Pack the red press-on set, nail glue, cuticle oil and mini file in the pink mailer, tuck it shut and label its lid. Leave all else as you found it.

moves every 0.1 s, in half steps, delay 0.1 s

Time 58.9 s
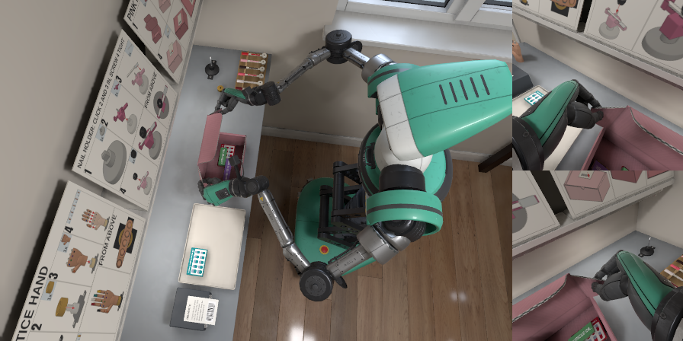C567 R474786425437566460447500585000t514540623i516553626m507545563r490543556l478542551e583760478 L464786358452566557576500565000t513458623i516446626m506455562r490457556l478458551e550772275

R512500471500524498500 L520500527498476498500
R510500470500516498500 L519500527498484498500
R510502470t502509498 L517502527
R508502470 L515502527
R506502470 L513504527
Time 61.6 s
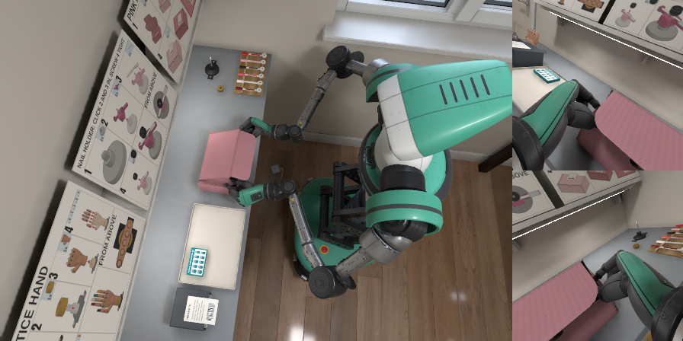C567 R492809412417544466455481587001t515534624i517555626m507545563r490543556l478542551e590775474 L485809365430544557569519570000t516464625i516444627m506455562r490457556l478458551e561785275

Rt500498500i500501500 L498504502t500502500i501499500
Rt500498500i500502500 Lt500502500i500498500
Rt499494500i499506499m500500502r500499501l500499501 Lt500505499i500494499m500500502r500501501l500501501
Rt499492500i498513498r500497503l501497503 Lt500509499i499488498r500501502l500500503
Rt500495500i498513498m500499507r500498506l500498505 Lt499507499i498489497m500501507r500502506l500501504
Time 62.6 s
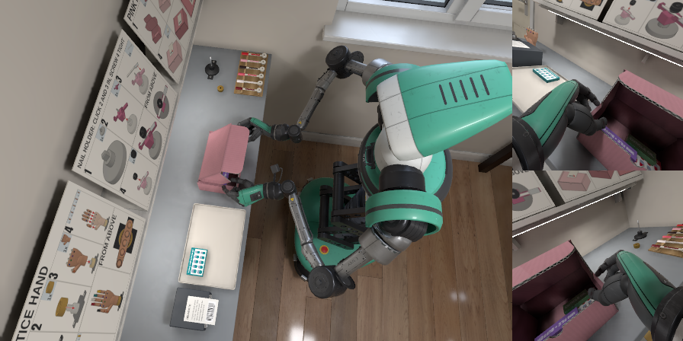C567 R492810412418546466454482587014t515526625i515569626m507543573r490540562l479539557e590775474 L485809365431545557570519569014t515474624i515431625m507457571r490460565l478460558e561785275

R506490502r500500502l500500502 L506488494r500500501l501500501
R518484507r500500502 L517484487l501501501e503486482
R529478516t500498500i500501500m500501501r500500502l500500502 L527478478498502500500t500504500i500497500m500499501
R532474532494498496500t500493500i500507500 L532472464494504502500t500510500i500491501
R527476548487494489500t500487500i500512500 L534466458488508505500t500509500
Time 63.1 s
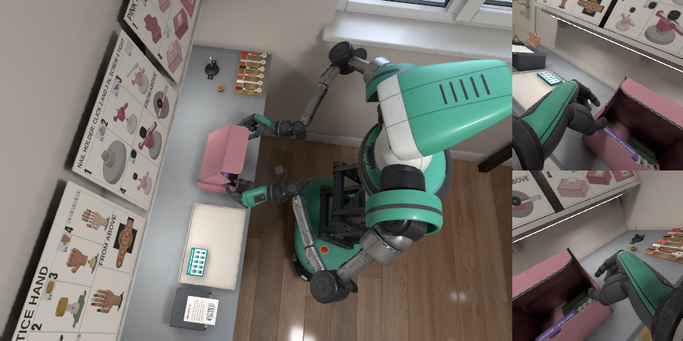C567 R496806415418546466454482587015t515526625i515568626m506543574r490540565l479539559e593773476 L489805361432546557570519568016t515475624i515431625m507457574r490460566l479461560e562783272

R510476565475490481500t500484500i500516500 L530446462473518513500
R492476570466486472500 L524426471461528516500
R473482559460482466500i500506499 L513410491455532517500e499432450
R456490540458482466500 L506406508455532519500e490436467
R447496525458482468500 L501416526457530518500
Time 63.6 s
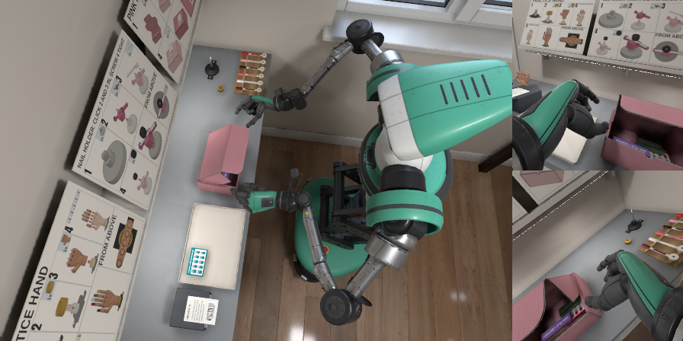C567 R496801429434550444444517581040t515509625i515585625m506544574r490540566l479539559e605757488 L495788354437554555577546543028t515483624i515424626m507456574r490460566l479461560e565770257

R445500517462484470500 L500430536459528516500
R445504511464484470500 L503446550461528516500
R442506505466484470500 L508458565463528516500
R438512499464486470500 L509470581463526516500e450492541
R429522488462484468500e422532456 L508482599463526516500e436496563
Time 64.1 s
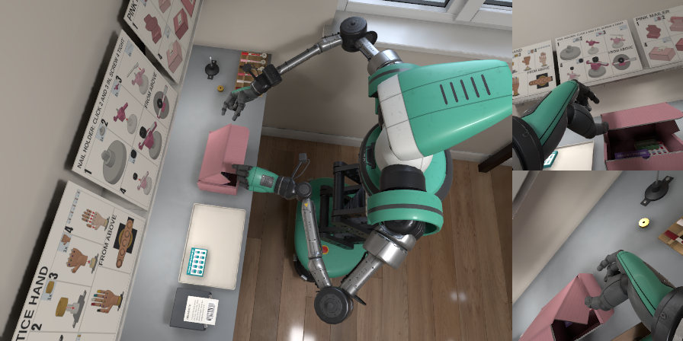C567 R482802431457540419444558559041t515509625i515585625m506544574r490540566l479539559e596753486 L496773367441564549574567503028t515483624i515424626m507456574r490460566l479461560e559762258

R425526480460482468500 L508492613463526516500e431498578
R435524474466484472500 L510502615465524514500e437500585
R453516481475490481500 L510506605469522512500e447496583
R476508491486496491500 L509510585477516509500e462496570
R494502498 L507510560486510505500
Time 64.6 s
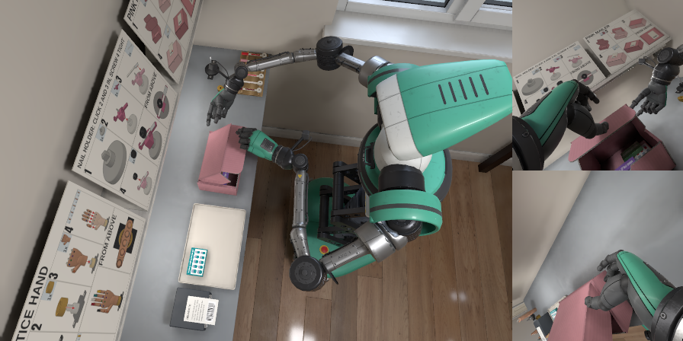C567 R466807426475522406455583531041t515509625i515585625m506544574r490540566l479539559e576761472 L499773394441570540561571466028t515483624i515424626m507456574r490460566l479461560e543761278

L504506530494506504500
L502502508
hold
hold
R500500500
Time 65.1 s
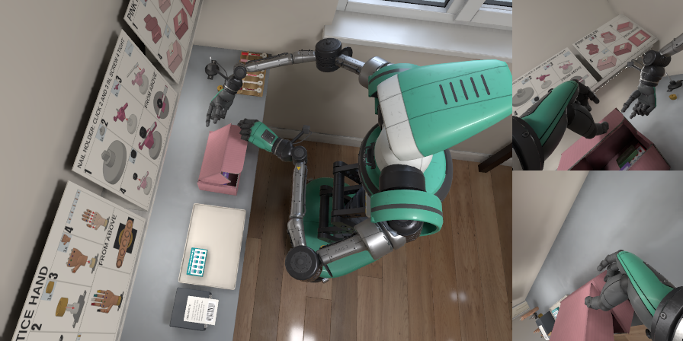C567 R466807426475521405455584531041t515509625i515585625m506544574r490540566l479539559e574762471 L500774400441570539558571461028t515483624i515424626m507456574r490460566l479461560e540761285

hold
hold
R502498500
hold
L502498500
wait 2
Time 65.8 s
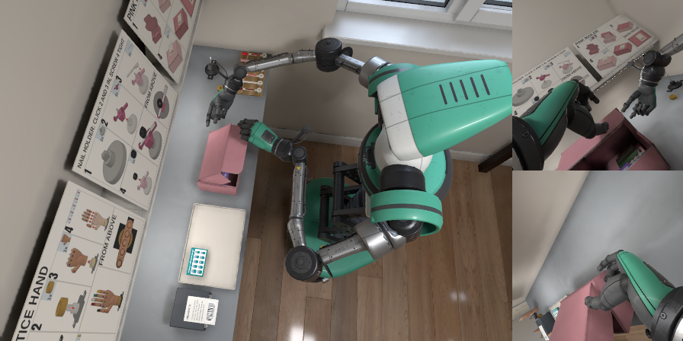C567 R466807426475521406455584531041t515509625i515585625m506544574r490540566l479539559e575762471 L500774400441570539559571461028t515483624i515424626m507456574r490460566l479461560e540761285

R500502492 L502510498
R499504482 L504524498
R497506474500502500500 L508538496
R498506472 L510542495500502500500
R498506472502500502500 L510542495e511514491
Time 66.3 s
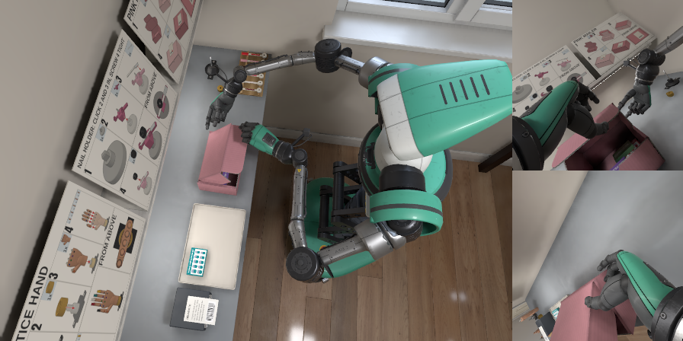C567 R466808422474521406455584531041t515509625i515585625m506544574r490540566l479539559e574762470 L501780399441570539559571461028t515483624i515424626m507456574r490460566l479461560e541764285

R497504474 L510540497500502500500e508512494
R497504476 L514542497e510518497
R497506478500500502500 L518552497e514526497
R503504484504498506500 L514548497e512524499
R511502491505494510500 L504540500i500501499e508516500
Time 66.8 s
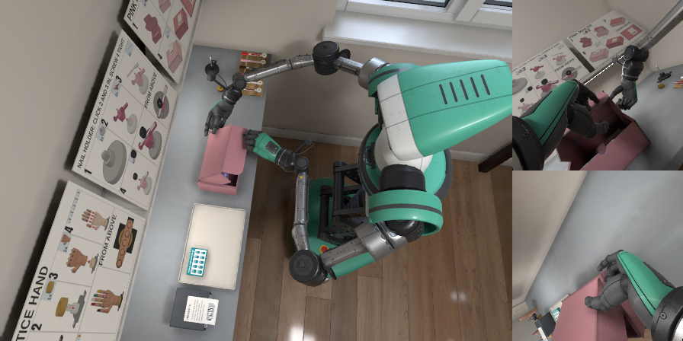C567 R465809416474522406453582532041t515509625i515585625m506544574r490540566l479539559e573763468 L504792398442570540558571460028t515483624i515422626m507456574r490460566l479461560e544769283

R510500497506494508500 L492530502
L486524501i500502499
R502502500 L486526501
R502502500500500502500 L488526501i500501500
R502500500502498504500t497499499 L488526501
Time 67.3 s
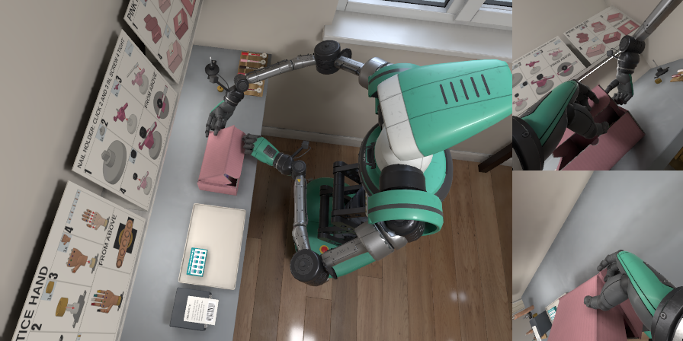C567 R467809415476524406448579533040t517509625i515585625m506544574r490540566l479539559e574764470 L503799399441570540558571460028t515483624i515424625m507456574r490460566l479461560e546772284

R500500500 L486524501
R500500500502498504500 L484520501i500499501
R500502500502498504500t498499500 L482518501
R502502500502498504500 L482514503
R502502498502498504500t497499500 L482512503
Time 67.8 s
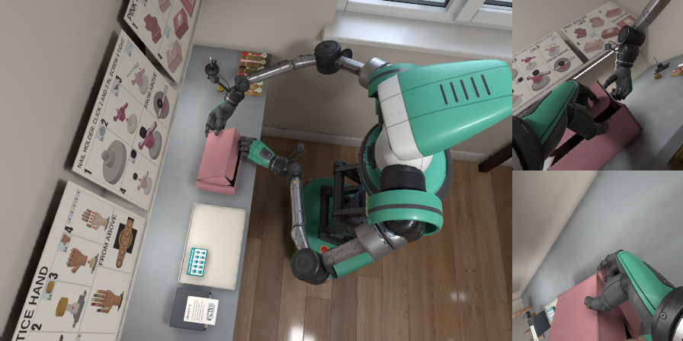C567 R467810415477524406445577533041t516508624i515586625m506544574r490540566l479539559e574764470 L499804399442570540558571460027t515483624i515425625m507456574r490460566l479461560e546774285

R502502498504496506500 L486512503i500498500
R504502498506494508500 L494512502e496498506
R504504498507494512500 L500512500i499497500
R506504498509494513500t495499500 L500510500i499496500
R506504498509494513500t494499500 L502510500
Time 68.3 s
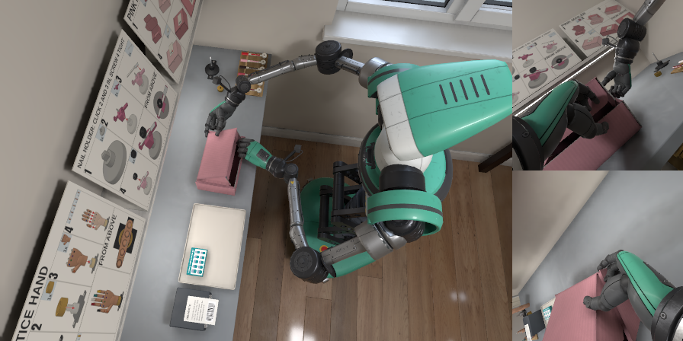C567 R467810415478527406438571534041t518508624i515586625m506544574r490540566l479539559e575765470 L497808400442570540558571460027t515483624i515426625m507456574r490460566l479461560e546774286

R506504498509494513500 L504508500
R506506498509494513500t493499499 L504506500i499495501
R506508498509494513500t492499499 L506506500
R506508498509494515500 L510508499
R506508498509492515500t490500500 L514508499i500495500
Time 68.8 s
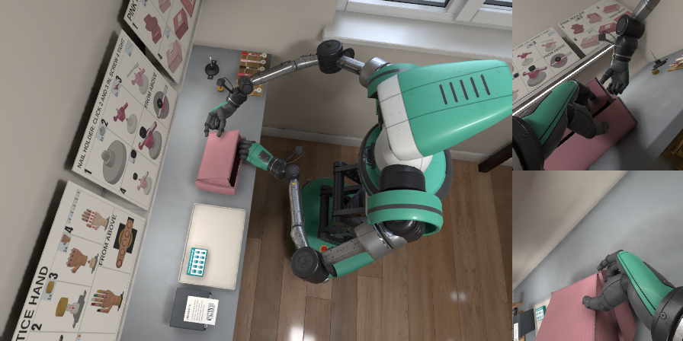C567 R468810415479532407430561536042t520507624i515585625m506544574r490540566l479539559e577765471 L499810399442571540558571460027t515483624i515425626m507456574r490460566l479461560e547776286

R506508498509494513500t489500500 L510506499
Rt488501500 Li500495500
L500498500
Rt487501499
Rt487501499
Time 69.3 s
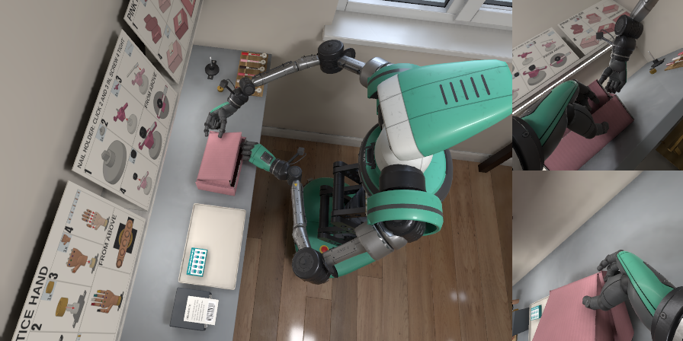C567 R468810415480534408425555537042t519508625i515585625m506544574r490540566l479539559e578766472 L501812399442571540558571460028t515483624i515424625m507456574r490460566l479461560e548777286

Rt486501499 Li499494500
R506510498504498504500
R506510498509496511500
R508512498513494517500 L506484496
R508514498515494519500 L517466487t500499500i499495500
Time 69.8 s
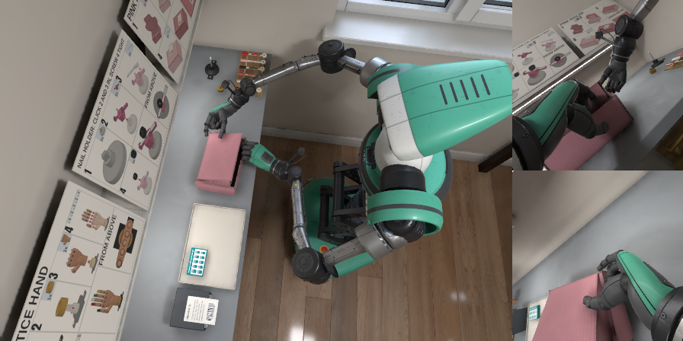C567 R468810415479536409422550538041t518508625i515585625m506544574r490540566l479539559e578766472 L501812399442571540558571460027t515483624i515425625m507456574r490460566l479461560e548777286

R510516499515494519500 L516450469502496502500t500494500i500504500e500478468
R510514499515494519500 L505446446502490504500t500488500i500510500
R506510498511496519500t490501498 L492448423502484508500t500497500i500504500l500500499
R504512498511496517500t492501498 L480450401501480512500t501492499i501508499m500500498r500500498l500500498e526472431
R504510500509498513500t494501499 L474460384501478514500t500497500i500503500m499500500r499500500l500499500e534468426
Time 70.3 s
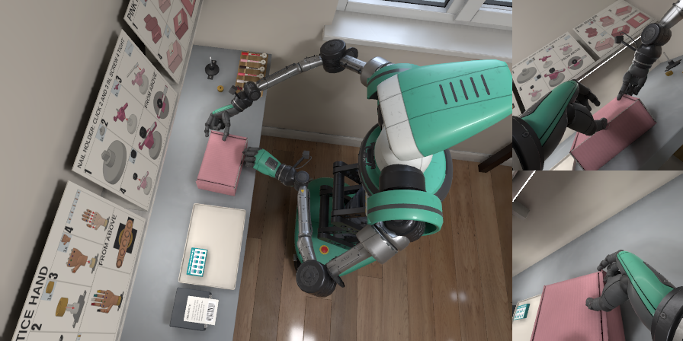C567 R470813414477542412414533539042t512507624i515585625m506544574r490540566l479539559e581767474 L502799385436567536558574466017t515476625i515430625m507456574r490460566l479461559e550773276

R504510500508498508500t495501499e502496504 L475476376501478512500i500504500r500500501l500500501e544468424
R498500502506498506500t494502500 L481492375501478512500t500501500i500499500r500500501l500500501e554470427
R490484505508496504500t494503500i500498500 L485504373501478512500t500495499i500505499r500500499l500500499e560470431
R490466505516488505500t499508501i500493501 L487510371501480512500t500499500i500502500m500500501r500500499l501500500e562468437
R492454502528476508500t503513501i500488501 L489514371501480512500t500496499i500503499m501500500l501500500e559466443
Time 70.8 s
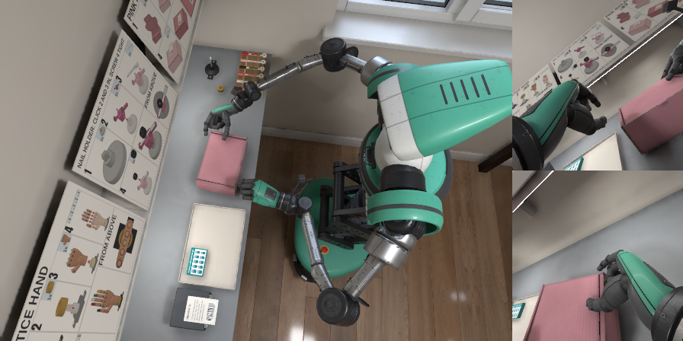C567 R469811415477547415411526538041t510508624i515584625m506544574r490540566l479539559e581765474 L496795352423559523555581478009t515470624i516435625m506457574r490460566l478461559e562764256

R498450496537470510500t505511500i500488500 L489512371501480510500t501492498i501507498m500500497r500499498l500500498e557464453
R502452494541468510500t503509500i500488499 L489512371501480510500t500499500i500501500m500499500r500500501l500500501e554466461
R506458494542466508500t501508500i500487500 L489512371501480512500t500496499i500504499m500500499r500500499l500500499e548466467
R510464495542466508500t500508500i500489500 L489514373501480512500t500493498i501507498m500500497r500500497l501500498
R512468497541466510500t500510500i500495500 L487510373503480510500t499505501i499497501m500500502r500500501l500500501
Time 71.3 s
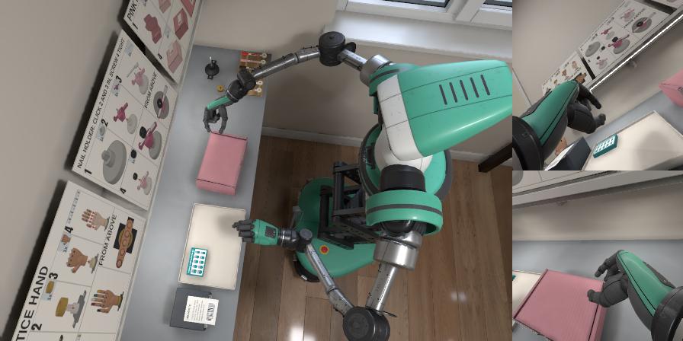C567 R470801415494572431402509517016t515523624i515566626m506544574r490540566l479539559e577758474 L492798318414551510550586489002t516465623i516440624m506456572r490460565l479461559e577755244

R514472499541466510500t500501500i500496499 L489512371503480510500m500500502
R514478497538470508500t500505499i501492498m500500499r500500499l500500499 L489512371501480512500r500500502l500500502
R512482497530476506500t500503500i500499500m500500501r500500501l501500500 L489512373501480512500t500503501m500500501r500500501
R508488498518484503500t500504500 L487512373501478510500
Rt500501500i500501500m500500501r500500501 L487512373501478510500
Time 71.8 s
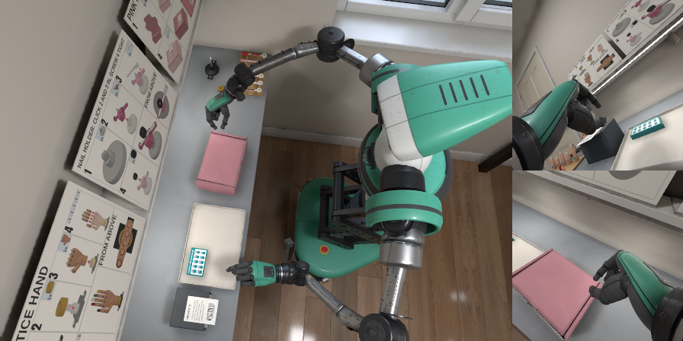C567 R474795415503591458400500493004t515531624i516558625m506544574r490540566l479539559e574752474 L488801284409542496542591499009t515471624i515436625m506456574r490460566l479461560e585748239

Rt500505498i501494498m500500498r500500498l500500499 L487518375501480510500
R500500500500500500500t500501500i500501500m500500499r500500499l499500500 L485528381501482510500
L481540411502484508500
Rr500500501l500500501 L481550453
L485542485e469530516
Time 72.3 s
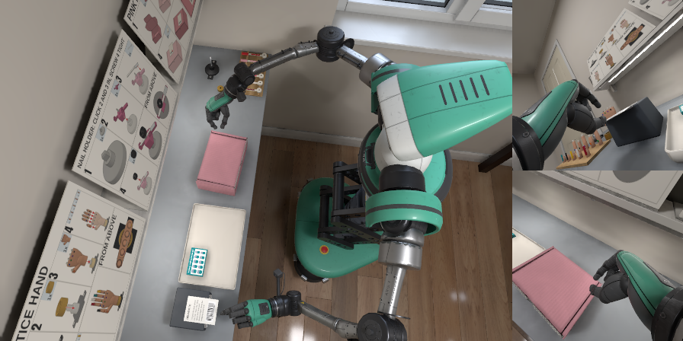C567 R474795415503591459400500491003t515533624i516559625m506544574r490540565l478539559e573752474 L483809255408534483534594507009t515471625i515436625m506457574r490460566l479461560e585750240

L492522500e481514509
hold
hold
L502498500500498500500
hold
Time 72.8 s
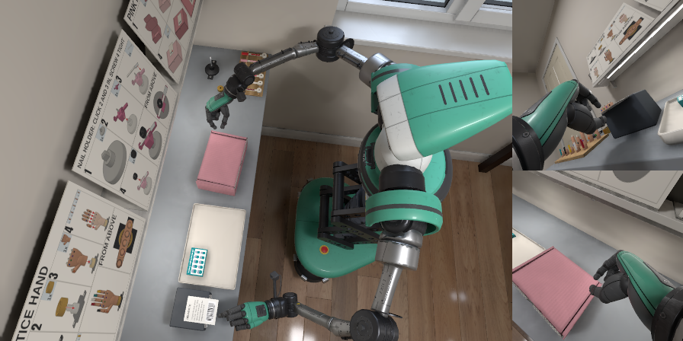C567 R474795415503591459400500491004t515533624i516560625m506544574r490540566l479539560e573752474 L482813254408534482534594507009t515471625i515436625m506457574r490460566l479461560e581754242

L498500502t500496500i500502500
L488498503t500496499r500500499
L478498503t501492498i501506499m500500497r500500497l500500498
L478498503t500499500i500499500m499500500r500499500l501500500
L480500503t500497499i500503499m500500499r500499500l500500499
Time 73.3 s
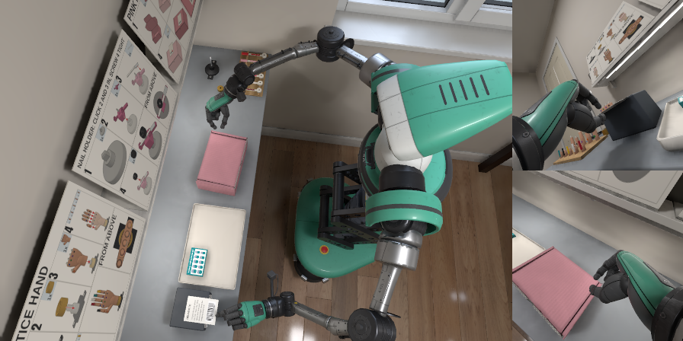C567 R474795415503591459400500491004t515533624i516560625m506544574r490540566l479539560e573752474 L479813255408534482534594507002t515465623i516440625m506456573r490460565l478461559e580755242

L482498503t500503501i500499501m500500502r500500502l500500501
L484498503t500499500i500502500m500500501r500501500
L490498501t501496499i501505499m500500497r500500497l501499498
Lt500501500i500499500m500500501r500500501l501500500
Lm500500501r500500501
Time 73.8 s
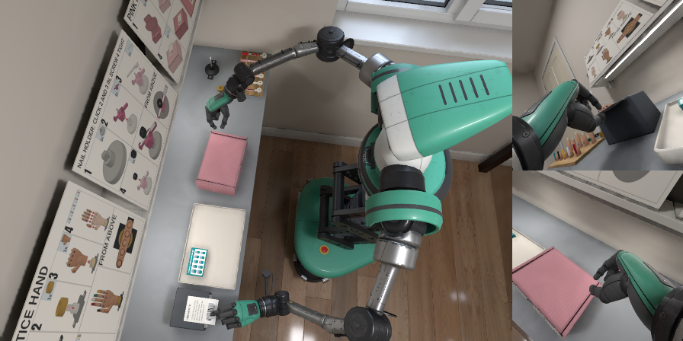C567 R474795415503591459400500491004t515533624i516560625m506544574r490540566l479539560e573752474 L475812255408534482534594507000t516463623i516443624m506457572r490460564l479460558e578757243

Lt499501501i499499501
Lt500498501i500503501l500500501
Lt500497500
Lt500496500i501505500
Lt500496500i501506500
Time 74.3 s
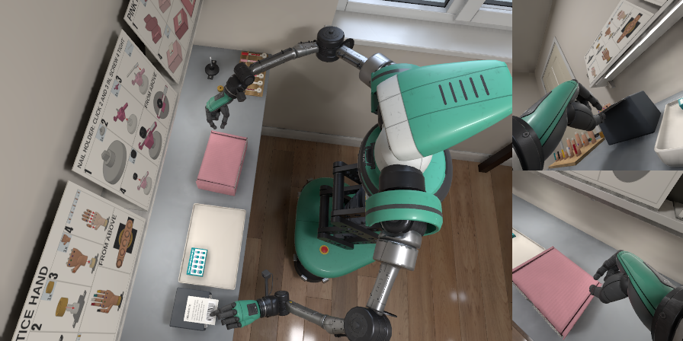C567 R474795415503591459400500491004t515533624i516560625m506544574r490540566l479539560e573752474 L475812255408534482534594507000t515464624i516443626m506457574r490460566l479461560e578757243

Lt500496500i501506499
Lt500496500
Lt500499500
L500498500t500495498i501507498m500500499r500500499l500500499
L500488500500502500500t500493497i501509497m500500497r500500497l500500497
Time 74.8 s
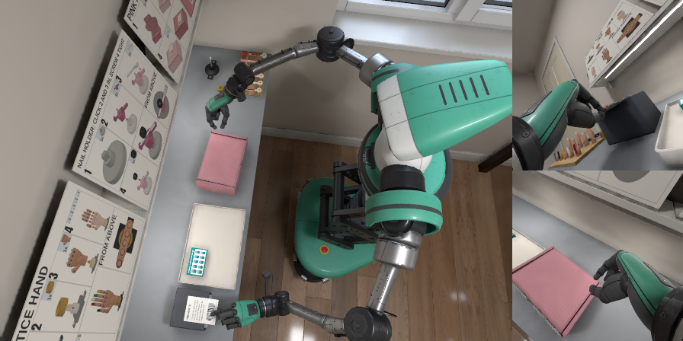C567 R474795415503591459400500491004t515533624i516560625m506544574r490540566l479539560e573752474 L475812255408534482534594507000t515461625i517447626m506457574r490460566l479461560e578757243

L500476500l501500497
L500462500m500500497r500500497
L500452502m500500497r500500497l501499498
L498442502t501494498m500500497l500500498
L494438500m500500497r500500497l500500498
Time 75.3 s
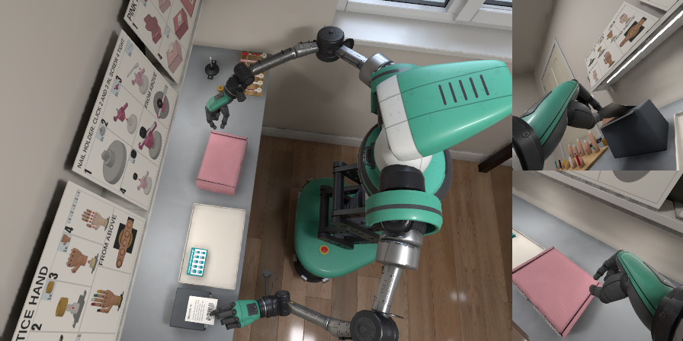C567 R474795415504591459400500491004t515533624i516560625m506544574r490540566l479539560e573752474 L474804255408534482534594507000t515460624i517449625m506456570r490460562l479460556e581752241

L494444500m500500497l500500498
L496452502
L498472502i501507498m500499497r500499498l500499498
L500490500
hold
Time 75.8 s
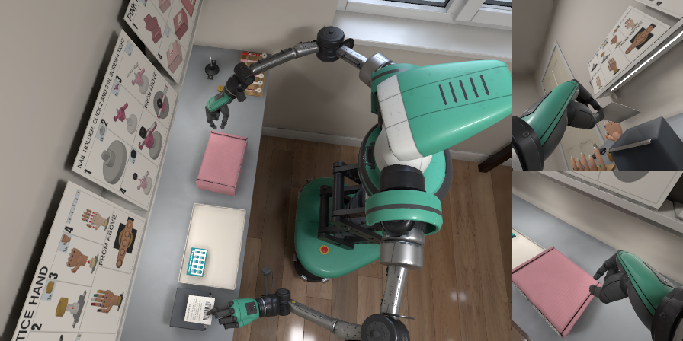C567 R474795415503591459400500491004t515533624i516560625m506544574r490540566l479539560e573752474 L473793256408535482534594507000t515460624i517449626m506456565r490460559l479460553e585746239

Lr499499499l500499499
Rt500503500i500498500 L502500506
Rt500505500i500497500 L504498532
R502498500i500497500 L506498562
Rt500504500i500496500 L507496593
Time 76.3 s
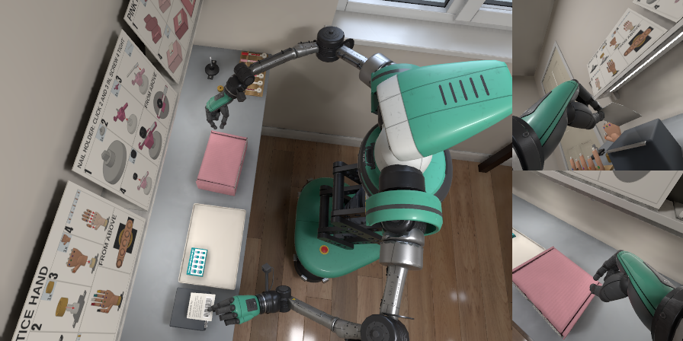C567 R474795415504591459400500491000t515536624i516558625m506544574r490540566l479539560e573752474 L474792260408534482534594507000t515460624i517449625m506455564r490459557l478459552e585746239

R500498502t500504500 L508494611500502498500
Rt500504500i501496500 L509494621
R500498500t500504500i501496500 L509492623500504500500e459528522
Ri501496500 L507492623
Rt500505499i500496499r500500499l500500499 L507492623
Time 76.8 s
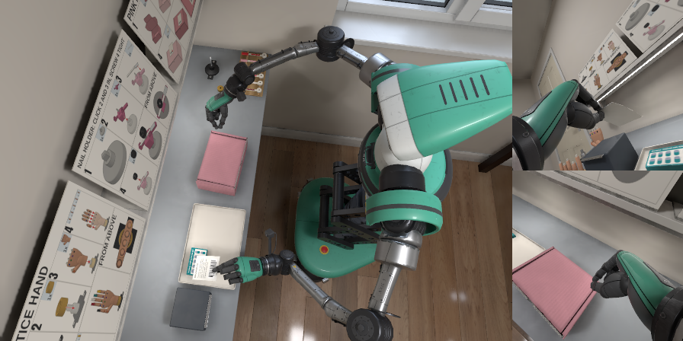C567 R474794416503591459400500491000t515541625i517554626m506544574r490540566l479539560e573751474 L477791289408535484534594506000t515460624i517449625m506455564r490459557l478459552e578752242

Rt501511496i501490496m500500498r500500497l500500498 L509496623498502498500
Rt500506498i500495498m500500497l501500497 L509492623
Rm500500497r500500497 L509494621500504500500e445544555
Rm500500497r500501497l501501498 L509498621e442544563
Ri501496499m500500497l500501498 L507498623e444546573
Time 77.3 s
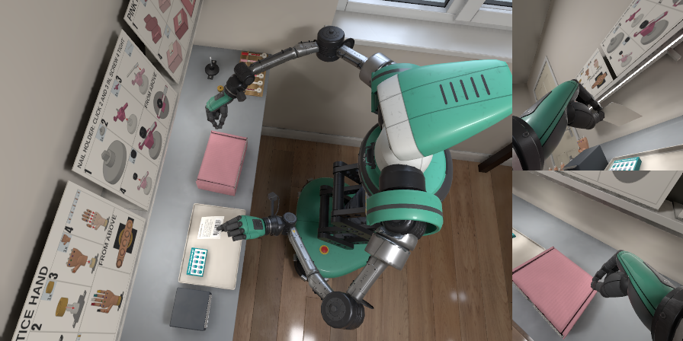C567 R474795415503591459400500491000t515542624i516553626m506544571r490540563l479539557e574751474 L480789322407535486535594505000t515460624i517449625m506455564r490459557l478459552e565764254

Rt501504499 L509502623500502498500e449548581
L509502623e455544588
L509504623500502500500e459540594
Rt500504498 L509502623500502500500e464536600
L509504623t502493498i501506498r500499500e472530605
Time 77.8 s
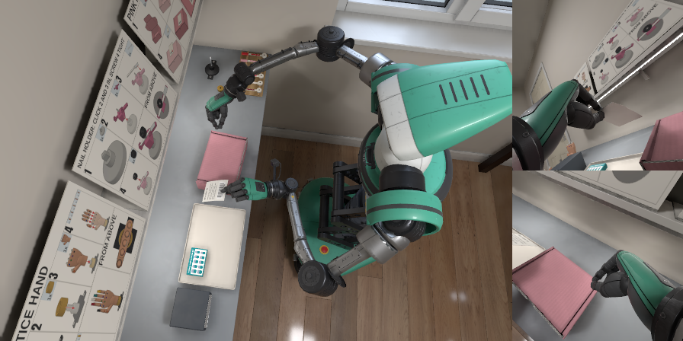C567 R474795415503591459400500491000t515542625i517553626m506544568r490541561l479540555e573751474 L482790354407535487535594505000t515460624i517449625m506455564r490459557l478459552e552776276

L509504623500504498500e480526607
Ri500497499 L509504621e486520607
L510506613e494516604
L510508599498502498500e501510592
Ri501497499 L510520567498502494500
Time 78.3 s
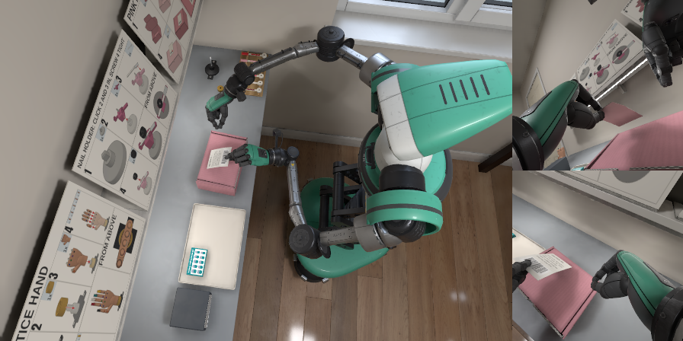C567 R474795416504591459400500491000t515542624i516553626m506544568r490541561l479540555e573751474 L485791385407536488535593504000t515460624i517449625m506455564r490458557l478459552e548783305

L508532537499502490500
L507538512499504490500
R500500494 L506540502499504490500
R495506474500502500500 L506540498499502488500
R493512452500504500500 L506534498499500490500
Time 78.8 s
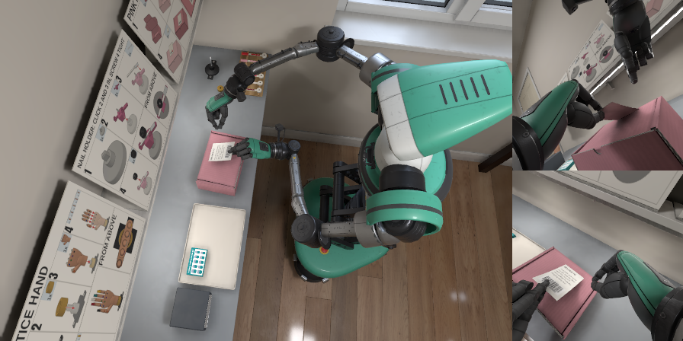C567 R474795415503591459400500491000t515542624i517553626m506544568r490541561l479540555e573751474 L487800392410543489543590501000t515460624i517449626m506455564r490458557l478459552e550785314

R490518433500506500500 L504520498500500494500
R488524429500506500500e470504468
R491528443500504500500
R494530466500504500500
R499534482
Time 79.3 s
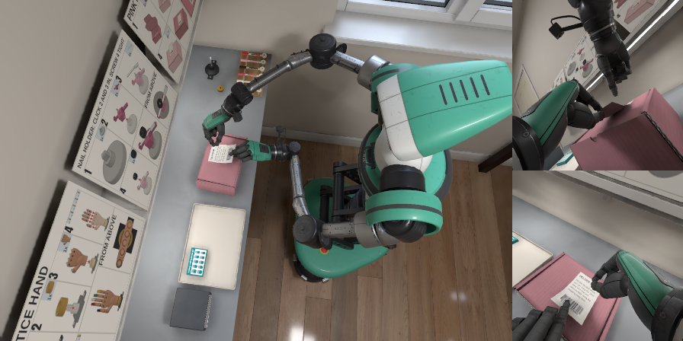C567 R471801399502591459400500495000t515542624i517553626m506544568r490541561l479540555e567753467 L488804392412546489546589501000t515460624i517449626m506455564r490458557l478459552e552787314

R501538488t500503499 Lt501495499i500504499
R500536492 Lt500499500i500501500
R498530494 Lt500501500i500499500
R500518498 Lt500501500
R502512500502500500500t501507498i501494498 Lt500502500i500498500
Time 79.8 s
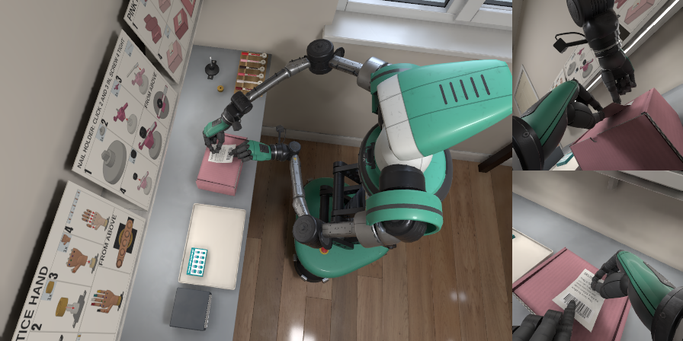C567 R470808397501591458400500496000t515541624i517553626m506544568r490541561l479540555e566757464 L488804392412546489546589501000t515461624i517448626m506455564r490458557l478459552e552787314

Rt501512496i502489496m500500499r500501499l500500499 Lt500503500i500497500
Rt501515495i502486494m500500497r500501498l500501498 Lt500507500i499491500m500500502r500501502l500501501
Rr500500497 Lt500508499r500501504l500500503
Rm500500497r499501497l500501498 Lt500507499i499494500m500503505l500501504
Rm500501498l500501498 L498500500t499505499m500502505
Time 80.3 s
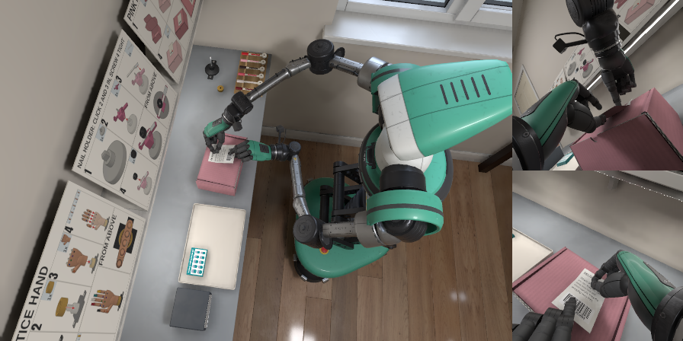C567 R471809397501591459400500496000t516543624i518552625m506544566r490541559l478541553e566757464 L488804392412546489546589501006t515469624i516440625m506455566r490459560l478459554e552787314

Rt501515495i501486495m500501498r500501498 Lm500500503r500500502
Rr500501498 Lt500501500m500500502r500500502l500500502
Ri502486494m500500499l500500499 Lt500499500m500500502r500500502
Ri503485494 Lm500500502r500500502
Ri502485494 Lt500498500m500500502r500500502l501500501
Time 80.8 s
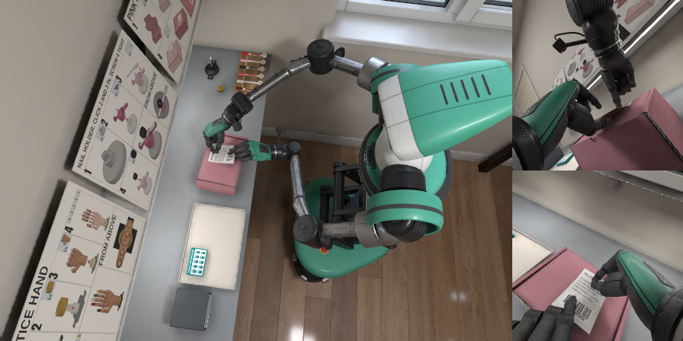C567 R471808397501591459400500496000t515543624i518552626m506545563r490543556l478542551e566757464 L488804392412546489546589501009t515473624i516439625m506457571r490459563l478460557e552787314

Lt500498501m500500502l501500501
Lt500497501m500499502r500500501
Lr500501501l500501501
L502500498t499498500
L510498497
